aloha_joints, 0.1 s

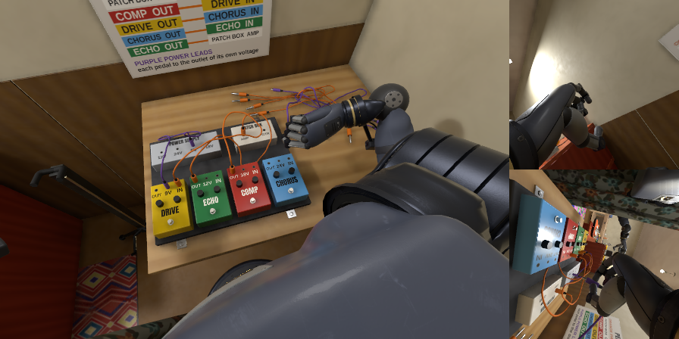R joints -19 20 45 129 102 -94 -126, 350 -301 170, 83 31 -47, -32 95 4, 0, tips 19 36 106, 19 55 108, 7 45 62, -10 43 56, -22 42 51. L joints -5 42 1 139 -10 -41 49, 522 286 297, 86 0 -51, -51 0 -86, 33, tips 16 -14 110, 15 -80 110, 6 -43 74, -10 -40 66, -21 -39 60. Torso joints 725. Base. Head -35 60. Camera 104 -38 599, 40 -28 -87, -58 -82 0
[-0.085, 0.727, 0.015, 2.423, -0.180, -0.710, 0.859, 0.35, 0.016, -0.014, 0.110, 0.015, -0.080, 0.110, 0.006, -0.043, 0.074, -0.010, -0.040, 0.066, -0.021, -0.039, 0.060, -0.335, 0.349, 0.782, 2.249, 1.780, -1.643, -2.199, 0.00, 0.019, 0.036, 0.106, 0.019, 0.055, 0.108, 0.007, 0.045, 0.062, -0.010, 0.043, 0.056, -0.022, 0.042, 0.051, 0.725, 0.000, 0.000, 0.000, -0.615, 1.055]

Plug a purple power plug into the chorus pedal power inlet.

[-0.085, 0.727, 0.014, 2.423, -0.181, -0.710, 0.858, 0.34, 0.016, -0.014, 0.110, 0.015, -0.081, 0.110, 0.006, -0.043, 0.074, -0.010, -0.040, 0.065, -0.021, -0.039, 0.060, -0.351, 0.295, 0.710, 2.134, 1.801, -1.698, -2.451, 0.01, 0.019, 0.045, 0.101, 0.021, 0.046, 0.102, 0.007, 0.045, 0.063, -0.011, 0.043, 0.056, -0.021, 0.041, 0.051, 0.725, 0.000, 0.000, 0.000, -0.615, 1.055]
